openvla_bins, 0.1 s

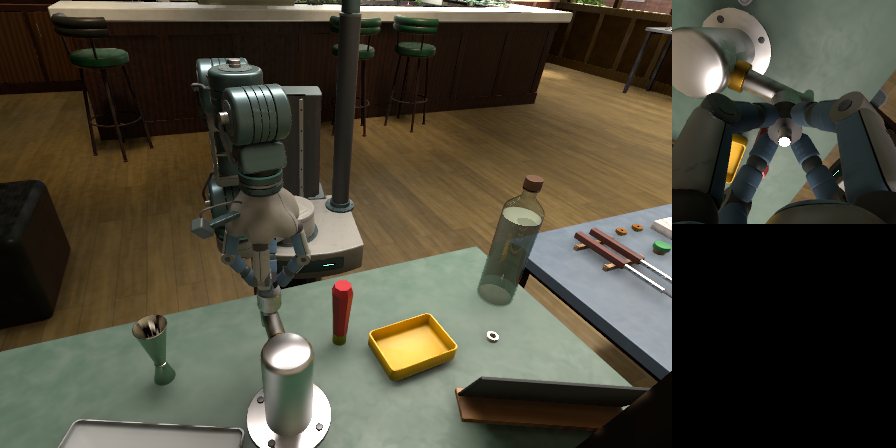R -108 84 640, -3 85 53, -3 -53 85, 25, tips 0 -21 157, 22 0 157, 0 23 157, -21 0 157. Base. Camera 1556, 4 -84 -55

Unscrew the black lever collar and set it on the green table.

128 121 124 130 129 128 16 128 128 128 128 128 128 128 128 128 128 128 128 128 128 128
